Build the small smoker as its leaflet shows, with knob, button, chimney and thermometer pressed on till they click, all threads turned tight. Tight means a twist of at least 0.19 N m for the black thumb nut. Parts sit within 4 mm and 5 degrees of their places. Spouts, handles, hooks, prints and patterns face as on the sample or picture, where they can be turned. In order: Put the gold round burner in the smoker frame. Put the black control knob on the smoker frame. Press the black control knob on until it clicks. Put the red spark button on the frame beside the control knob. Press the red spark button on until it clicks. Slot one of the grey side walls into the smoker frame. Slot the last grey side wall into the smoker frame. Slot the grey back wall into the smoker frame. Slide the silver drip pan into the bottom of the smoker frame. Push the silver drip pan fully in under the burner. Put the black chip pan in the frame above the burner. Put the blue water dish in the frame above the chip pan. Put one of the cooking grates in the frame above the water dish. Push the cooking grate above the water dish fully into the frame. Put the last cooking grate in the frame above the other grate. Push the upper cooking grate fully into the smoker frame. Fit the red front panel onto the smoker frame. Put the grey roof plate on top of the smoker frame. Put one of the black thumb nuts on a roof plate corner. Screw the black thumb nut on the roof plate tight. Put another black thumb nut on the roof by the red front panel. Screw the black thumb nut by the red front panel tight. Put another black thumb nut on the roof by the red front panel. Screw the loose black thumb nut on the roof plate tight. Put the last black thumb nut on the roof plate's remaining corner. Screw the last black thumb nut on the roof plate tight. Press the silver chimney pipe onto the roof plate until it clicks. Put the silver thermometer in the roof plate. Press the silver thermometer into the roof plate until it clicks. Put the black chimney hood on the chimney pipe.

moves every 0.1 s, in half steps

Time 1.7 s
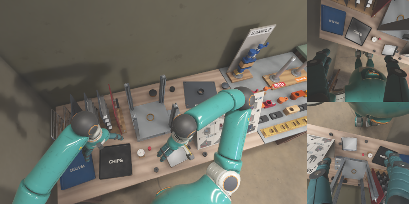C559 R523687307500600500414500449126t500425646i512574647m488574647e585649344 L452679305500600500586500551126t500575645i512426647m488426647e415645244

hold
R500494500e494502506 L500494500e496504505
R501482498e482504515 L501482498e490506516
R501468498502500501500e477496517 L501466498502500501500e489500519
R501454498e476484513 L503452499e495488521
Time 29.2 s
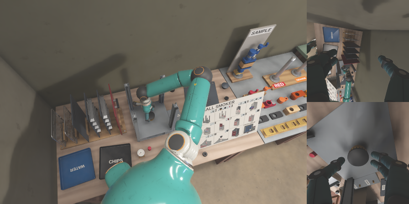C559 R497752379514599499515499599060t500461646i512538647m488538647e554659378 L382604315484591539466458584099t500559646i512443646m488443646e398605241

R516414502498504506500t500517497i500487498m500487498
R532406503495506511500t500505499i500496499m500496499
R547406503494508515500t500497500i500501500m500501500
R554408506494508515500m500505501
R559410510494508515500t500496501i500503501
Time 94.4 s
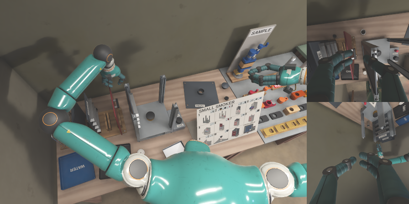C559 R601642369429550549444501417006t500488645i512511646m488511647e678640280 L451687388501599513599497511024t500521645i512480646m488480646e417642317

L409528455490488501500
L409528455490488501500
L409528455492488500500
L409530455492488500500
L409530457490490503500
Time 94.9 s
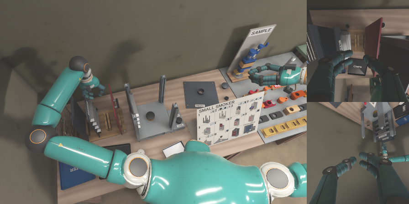C559 R601642369429550549444501417006t500488645i512511646m488511647e678640280 L426695376500600505598499522024t500521645i512480646m488480646e410644301

L417528461490490503500
L436520472494492502500
L457514481496494501500
L476508490
L491504496
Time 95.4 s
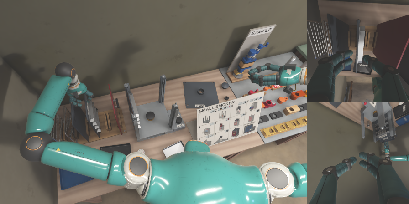C559 R601642369429550549444501417006t500488645i512511646m488511647e678640280 L413700370499600500596501527024t500521645i512480646m488480646e409644295

hold
hold
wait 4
L500516500t500497500i500503500m500504500
L498532501t500497499m500503499
L498542499t500486495i500511497m500511497
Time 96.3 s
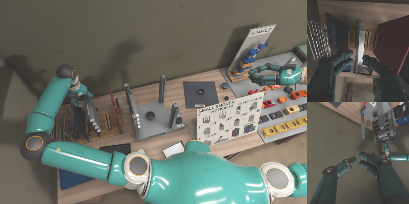C559 R601642369429550549444501417006t500488645i512511646m488511647e678640280 L413703370499600500596501527020t500519645i512482646m488482646e409644295

L499542498t500498500i500502500m500502500
L499540498t500489496i500509497m500509497
L498534501500500500500t500505503i500497502m500497502
L498522501
L500508500t500507503m500495502
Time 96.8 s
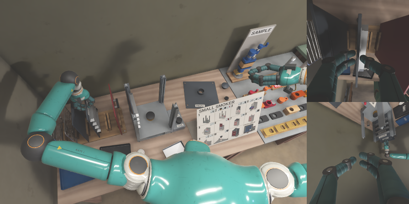C559 R601642369429550549444501417006t500488645i512511646m488511647e678640280 L413712370499600500596501527012t500515644i512486646m488486646e408645296

hold
Lt500496500i500504500m500504500
Li500506500
Lt500495500m500505500
Lt500496500i500506500m500505500
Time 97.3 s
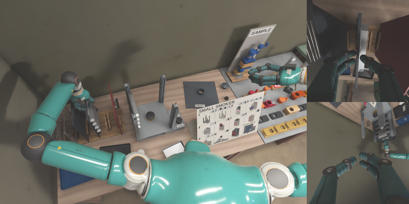C559 R601642369429550549444501417006t500488645i512511646m488511647e678640280 L413712370499600500596501527007t500513645i512489647m488488647e408645295

Lt500496500i500506500m500505500
Lt500496500i500500499m500505500
Lt500499500i500502499m500501500
Lt500487494i500512495m500510496
Lt500476485i500522489m500519489
Lt500468477i500528484m500526484
